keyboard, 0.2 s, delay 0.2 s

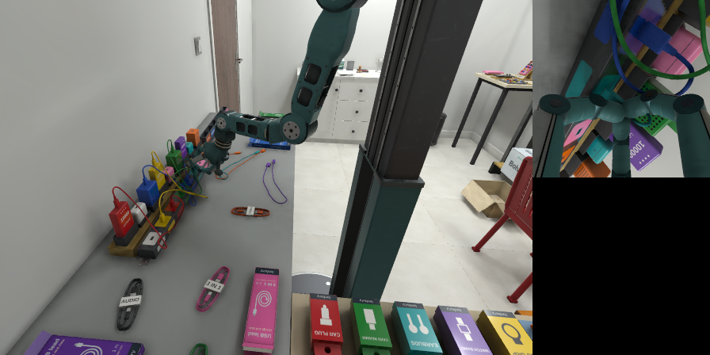R -273 521 916, -82 56 10, -56 -82 3, 0, tips 0 -5 133, 9 5 136, -9 5 136. Base. Camera 580, 1 53 85, 100 -1 0

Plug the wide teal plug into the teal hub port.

> r7 z22
